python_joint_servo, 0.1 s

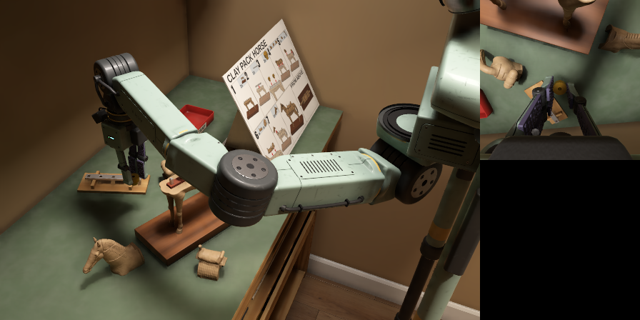R joints -57 102 82 84 79 99 -21, 773 134 117, -1 -1 -100, 13 99 -1, 22. Torso joints 607. Base. Camera 228 809 792, 31 -74 -60, -91 -41 2
arm.servo_j([-0.990, 1.772, 1.438, 1.461, 1.372, 1.731, -0.367])
arm.gripper.move(0.022)
torso.move(0.607)
base.move(0.000, 0.000, 0.000)

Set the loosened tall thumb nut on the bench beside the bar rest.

arm.servo_j([-0.966, 1.697, 1.485, 1.431, 1.457, 1.673, 0.021])
arm.gripper.move(0.013)
